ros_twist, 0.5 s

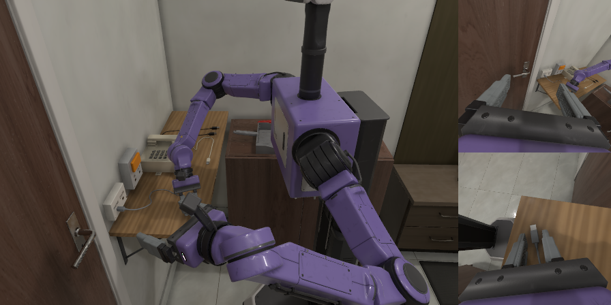R 434 -22 19, -14 56 -82, 97 23 0, 32. L 431 420 391, 70 -66 -28, -68 -74 4, 94. Base. Camera 324 887 839, -3 -84 -54, -100 6 -4

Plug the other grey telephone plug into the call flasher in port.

right_twist: {linear: {x: 0.000, y: -0.001, z: 0.003}, angular: {x: 0.00, y: 0.00, z: 0.00}}
right_gripper: {position: 0.000}
left_twist: {linear: {x: 0.000, y: 0.000, z: 0.000}, angular: {x: 0.00, y: 0.00, z: 0.00}}
left_gripper: {position: 0.094}
cmd_vel: {linear: {x: 0.000, y: 0.000}, angular: {z: 0.000}}
